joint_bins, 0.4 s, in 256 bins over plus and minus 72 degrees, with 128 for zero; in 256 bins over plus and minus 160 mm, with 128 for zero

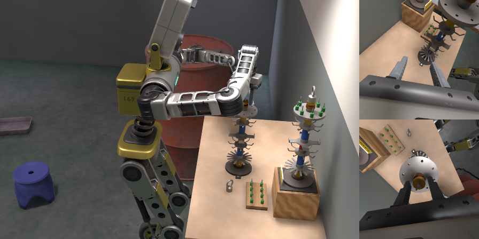R joints 103 13 -79 92 -77 104 -167, 397 1 350, 0 -1 -100, -93 36 0, 42. L joints 39 68 -38 125 -86 58 -23, 405 158 248, 29 -67 -68, -92 -39 0, 56. Torso joints 426. Base. Camera 339 -1601 1205, -11 85 -52, 99 14 1

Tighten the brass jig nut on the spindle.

126 128 130 128 126 130 122 97 128 128 128 128 128 128 128 131 128 128 128 128
